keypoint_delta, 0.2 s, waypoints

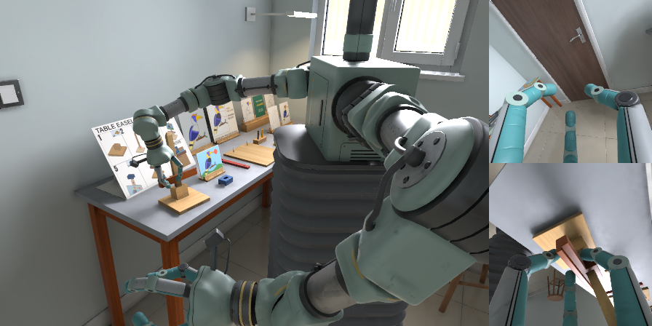R -265 524 1072, 25 96 13, 12 -17 98, 37, tips 0 -26 147, 23 13 147, -23 13 147. L -152 385 384, -97 13 21, 21 0 98, 51, tips 0 34 147, 29 -16 146, -29 -17 147. Base. Camera 1405, 1 39 92, 100 -1 0

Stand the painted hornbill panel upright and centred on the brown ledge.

R500481497500500495502498504t500498500i501501500m497502500 L500500500t500500500i499499501m501501500 B500500500
